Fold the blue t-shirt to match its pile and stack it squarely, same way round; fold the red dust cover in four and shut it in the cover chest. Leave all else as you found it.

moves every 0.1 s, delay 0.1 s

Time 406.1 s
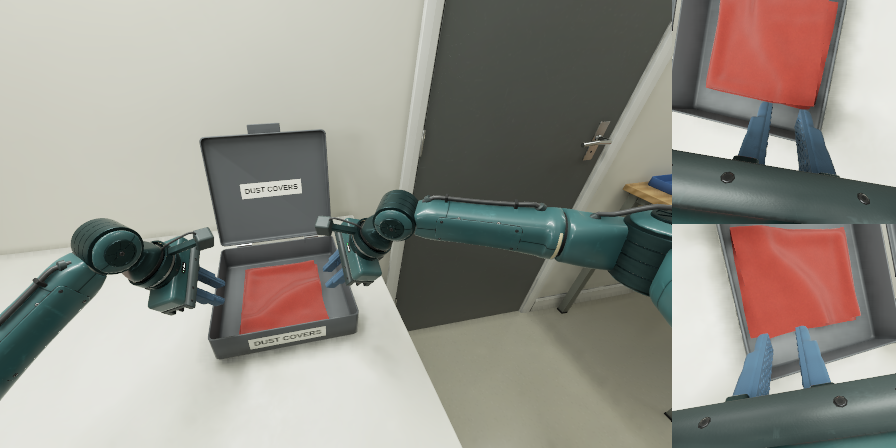C534 R498604360452584526482462591024e592552314 L446603349535584542518538409024e395586264 E489534

R506474504507504495500 L482481487503500501500
R506473506508505494500 L481482484504500501500
R506473507508505494500 L479482482504500501500
R504472508508504494500 L477482480504500501500
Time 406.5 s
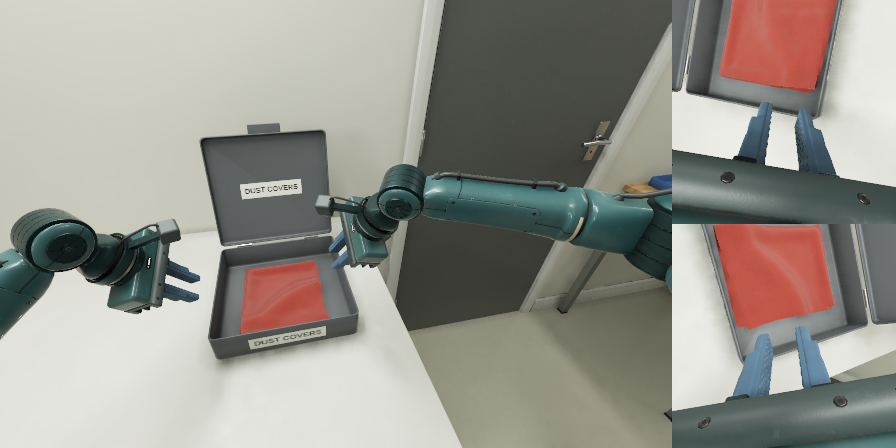C534 R501593362459584535484455588024e593546314 L438594343534582546518542411024e388583258 E489534

R503471509508504494500e494480503 L476483478504500500500
R503470511508505494500 L474483476504500500500
R503469512508505494500 L472484474504500501500
R502469513508504494500 L471484473504500501500
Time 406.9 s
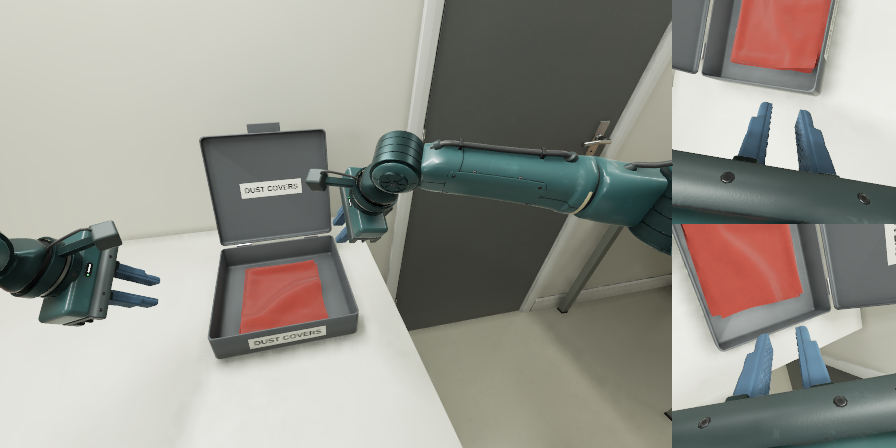C534 R503579366470582548485446583024e591538315 L427586333533579551518548414024e379578246 E489534

R501469514508504495500 L471485472504500500500
R501470514507504495500 L472487473504500500500
R501474512506504495500 L475489475503500501500e489472456
R500478510506503496500 L478491478502500501500e494476463
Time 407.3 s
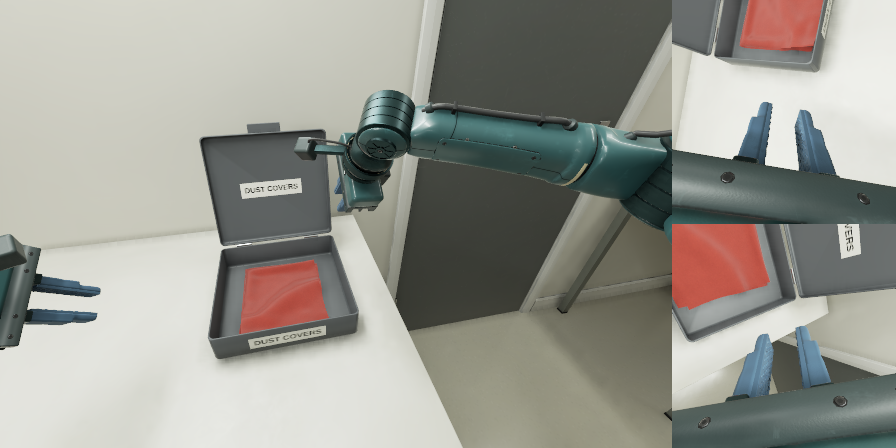C534 R504566372480578559486438577024e586531317 L415580321532576556517554418024e371568226 E489534

R500482509505502497500 L482493482502500500500e499488471
R500487507503502498500 L487494487
R500490505502501499500 L490496491501500500500
R500494503501501499500 L494498495
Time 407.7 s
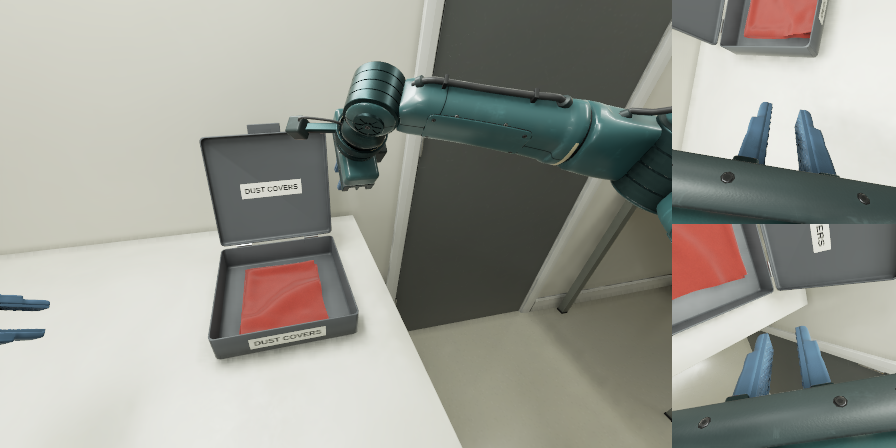C534 R504558376486575565485434573024e583527317 L407577313531575559517557419024e370563213 E489534

R500498501
hold
hold
hold
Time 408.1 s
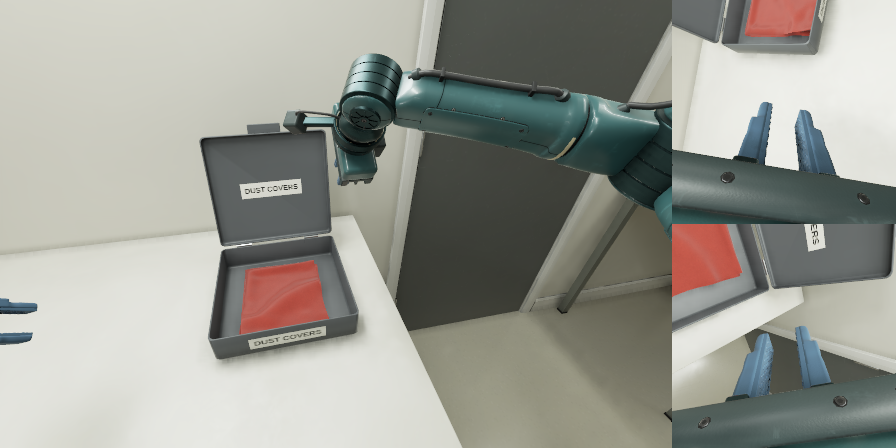C534 R504556376487574566485433573024e582526317 L405576311531574559516557420024e371565212 E489534

R500496500e501495500 L499496500e499494499
R500489500e501488499 L499489500e500487499
R500481500e501481500 L500481499e500481500
R500476500e500478500 L501476499e499477501
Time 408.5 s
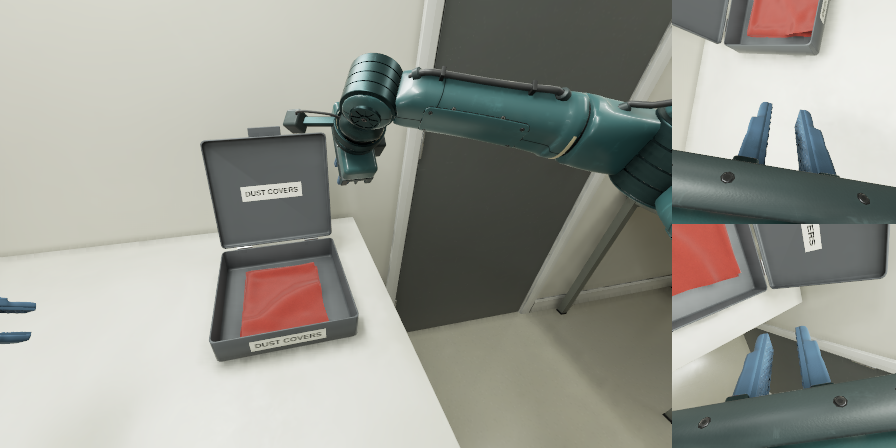C534 R504556376487574566485433573024e582527317 L405576311531574559517557420024e370566212 E489534

R500475500e500478500 L501475500e499477502
R500478500e500479500 L500478500e500478501
R500484500e501481500 L500484500e501482499
R500492500e501488500 L500492500e501490499
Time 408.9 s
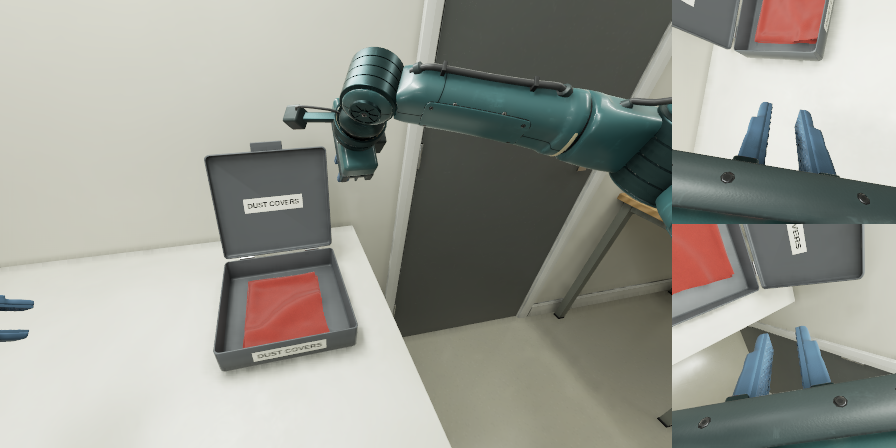C534 R504555376487574566485433573024e582527317 L405575311531574559517557420024e370565212 E489534

Le501497500
hold
hold
hold
hold
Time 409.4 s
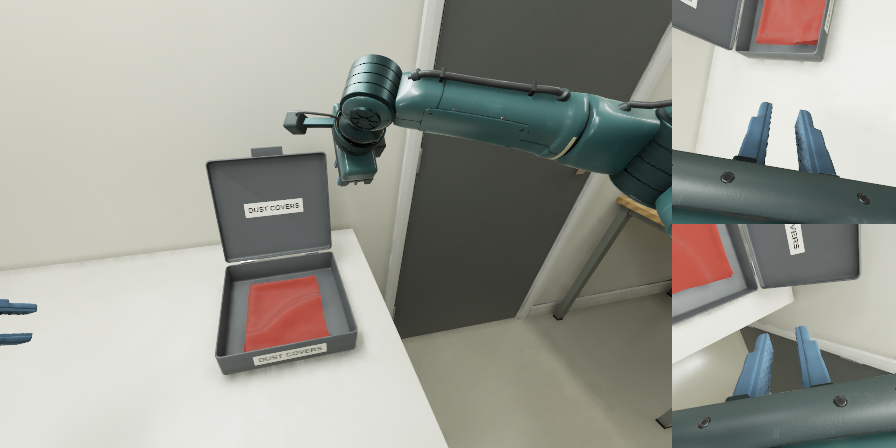C534 R504556376487574566485433573024e582526317 L405576311531574559517557420024e370565212 E489534

R504500499 B500500502
R509500499500501500500 B501501507
R513500499500502500500 L500500500 B502502510
R511500499500502500500 B502503510
R507500499 B501502506
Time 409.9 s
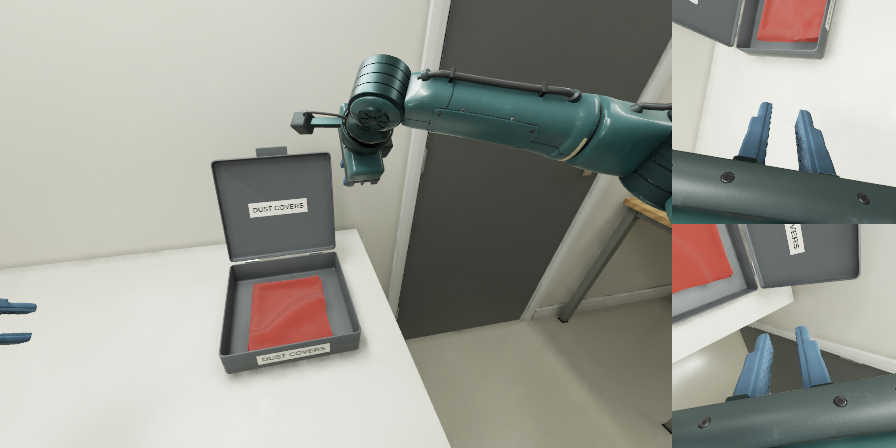C534 R507556376488574566487433573024e584526316 L405576311531574559517557420024e370565212 E489534

R504499499
R504499499 B500500501
R505500500500501500500 B501500503
R505500499 B501501505
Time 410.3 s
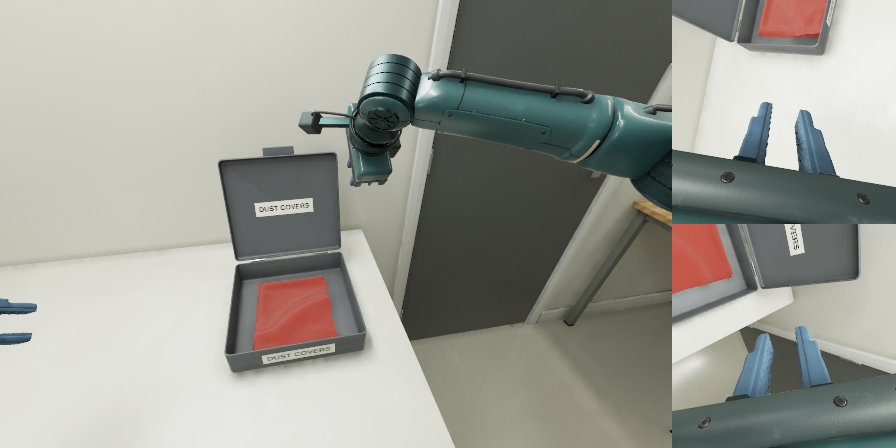C534 R510556376489574566487433573024e586526316 L405576311531574559517557420024e370565212 E489534

R507500499500501500500 B501501506
R510500499500502500500 B501502508
R512500498500502500500 B501502509
R513500498500502500500 B502502510
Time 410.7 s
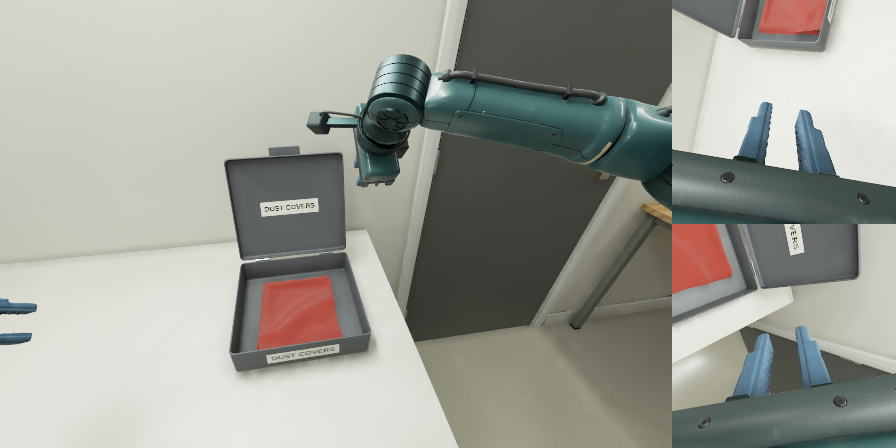C534 R513556375490574566489433573024e589527315 L405576311531574559517557420024e370565212 E489534

R515499498500502500500 B502502511
R517500498500503500500 B502503512
R518500496500503500500 B502503513
R518500496500503500500 B503503515
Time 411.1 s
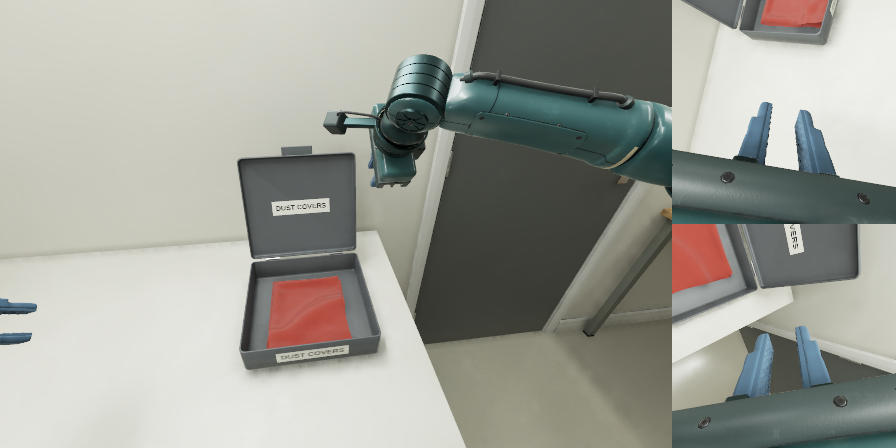C534 R520556374492574567491433574024e594527312 L405576311531574559517557420024e370565212 E489534

R519500496500503500500 B503503516
R521500496500503500500 B502503516
R521500495500503499500 B502503516
R522500494500504499500 B503504516
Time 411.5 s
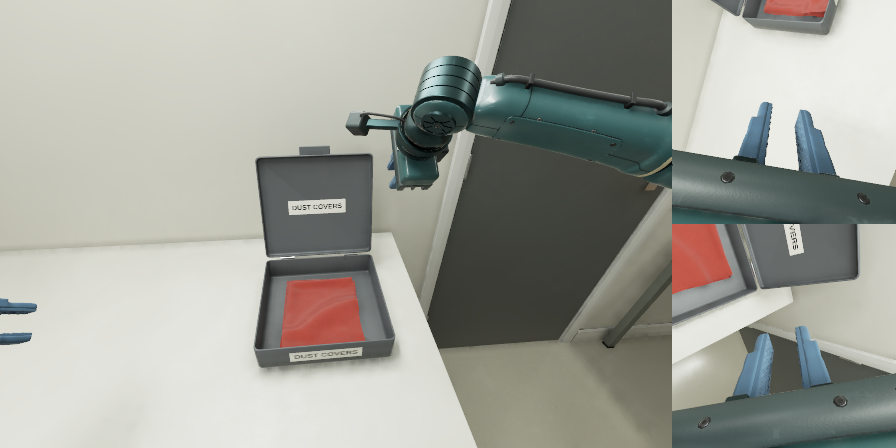C534 R528556372495574567495433574024e600528308 L405576311531574559517557420024e370565211 E489534

R522500494500504500500e513499489 B503504517
R522500495500504500500e516500487 B503503518
R522500494500503500500e515501487 B503503518
R522500493500503500500 B503504517
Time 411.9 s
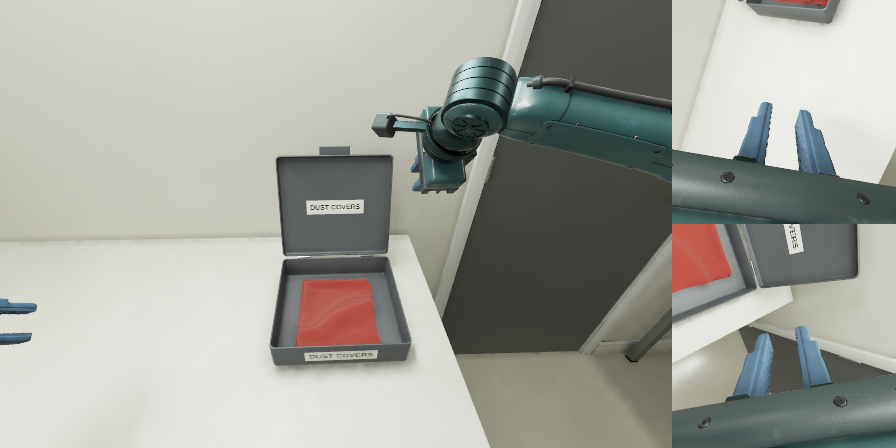C534 R538556370499574567499433574024e607529303 L405576311531574559517557420024e371565212 E489534

R521500493500504500500 B503504517
R520500493500504500500 B503503516
R521500493500503500500 B503503516
R520500493500503500500 B502503516
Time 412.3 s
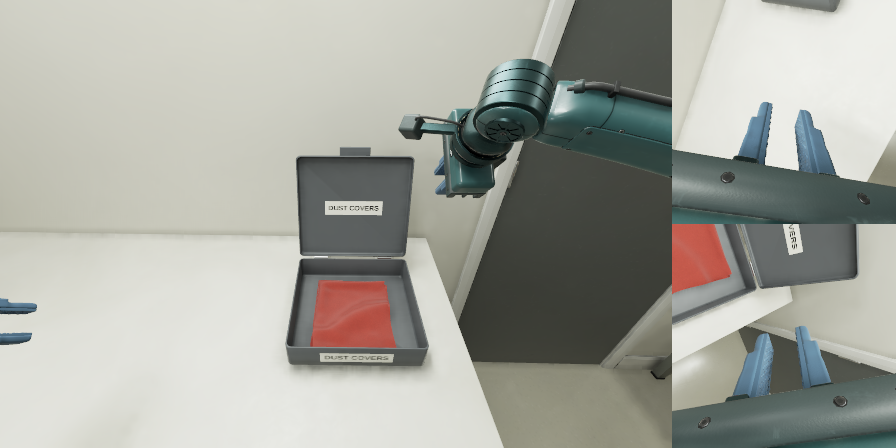C534 R548556367503574567503433574024e613530298 L405576311531574559517557420024e371565212 E489534

R518499493500503500500 B502503515
R516499493500503499500 B502503514
R516500494499503500500 B502503513
R515500495499502500500 B502503512
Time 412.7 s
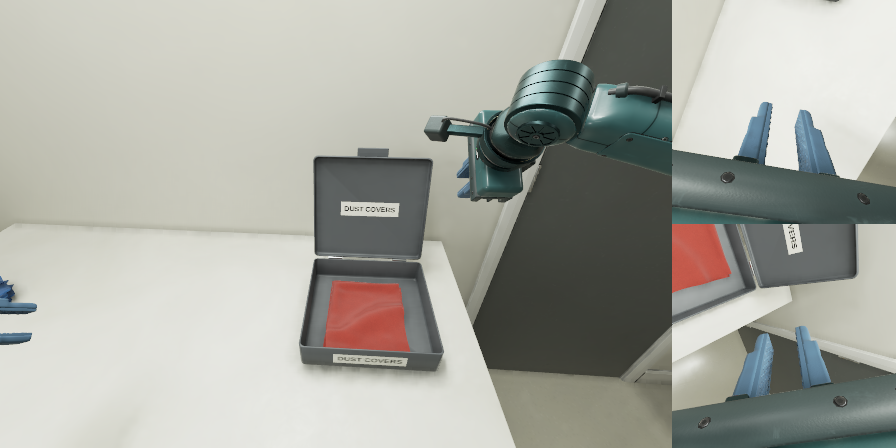C534 R556556363506574567506432573024e617532292 L405576311531574559517557420024e370565212 E489534

R514500494500502500500 B502502511
R511500495500502500500 B502502509
R510500496500502500500 B502502508
R508500496 B501502507
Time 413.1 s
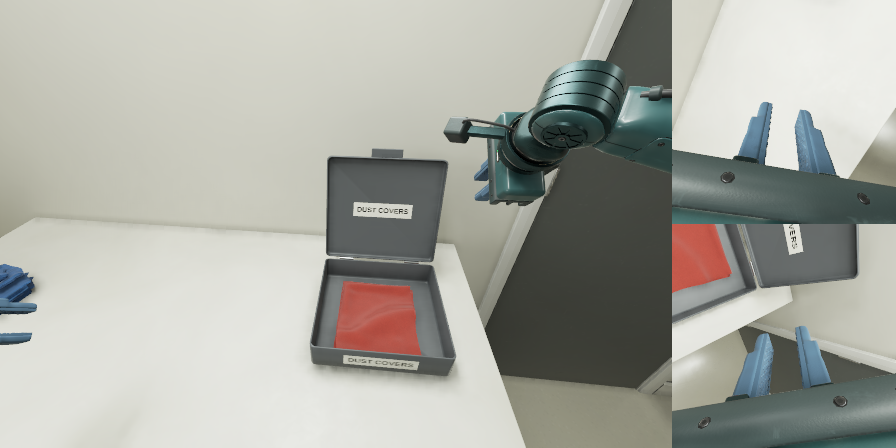C534 R561556361508574567508433574024e620533288 L405576311531574559517557420024e370565212 E489534

R506500497500501500500 B501501506
R505500498 B501501504
R503500499500501500500
R501500500
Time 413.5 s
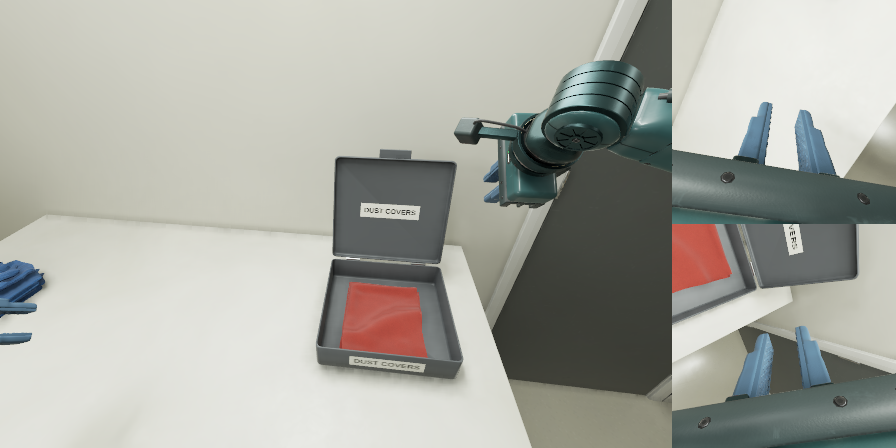C534 R564556360509574567510433573024e622534286 L405576311531574559517557420024e370565212 E489534

hold
hold
hold
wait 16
R499500503500500500540
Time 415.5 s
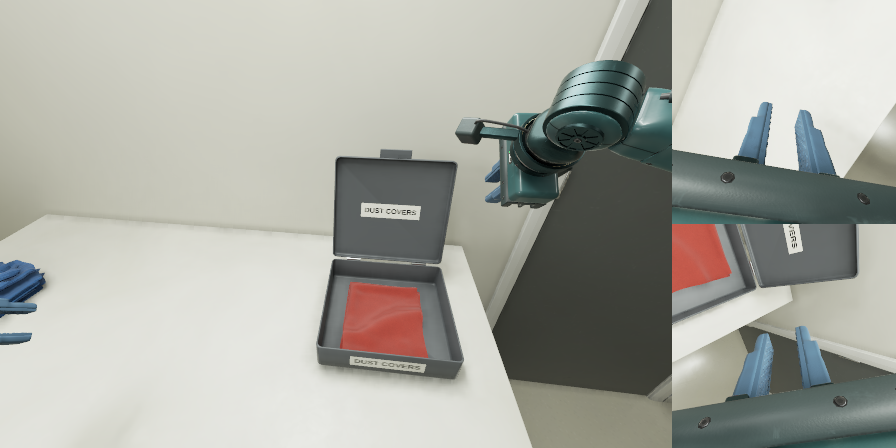C534 R565556360509574566510433573024e622534286 L405576311531574559517557420024e370565212 E489534

R499500506500499501540
R498499509501499501540
R497499512501498501538
R495499515501498502500
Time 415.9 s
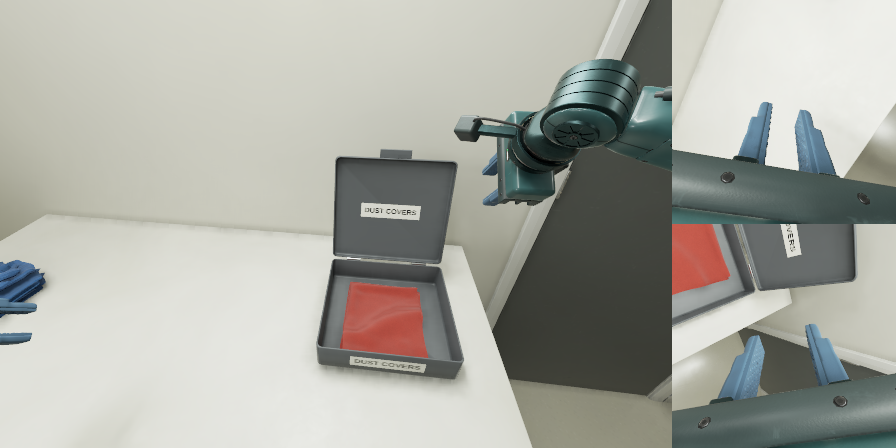C534 R564556363508574567510432573050e621534287 L405576311531574559517557420024e370565212 E489534

R494499518501498503500
R494499521501497503500
R494499522502497503500
R493499522502497503500
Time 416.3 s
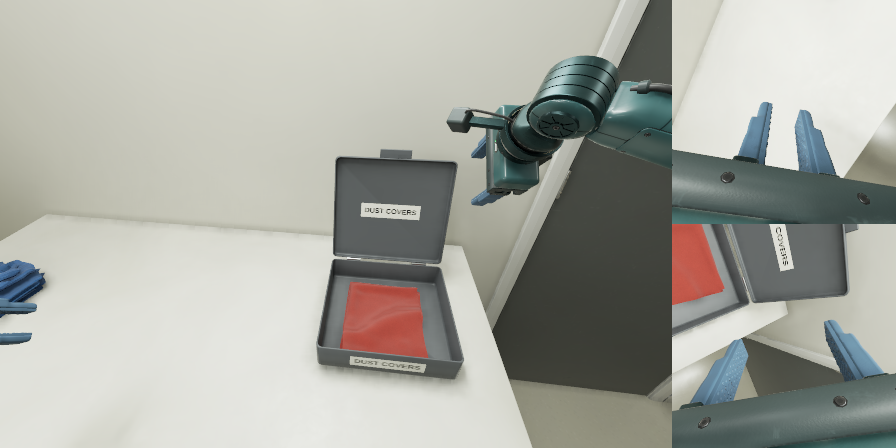C534 R562555370503573568510432573075e619534290 L405576311531574559517557420024e370565212 E489534

R493500522501497503500
R493500522501497503500
R493500522502497503500
R493500521502497503500
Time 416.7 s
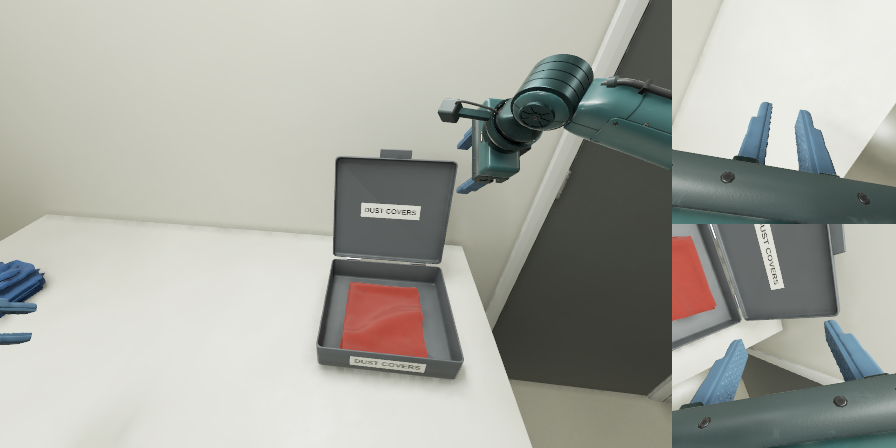C534 R558555381496572570510431572075e615534295 L405576311531574559517557420024e370565212 E489534

R493499521502497503500
R492500521502497503500e492496508
R492501522501497503500e491496509
R492500522501497503500e490499510
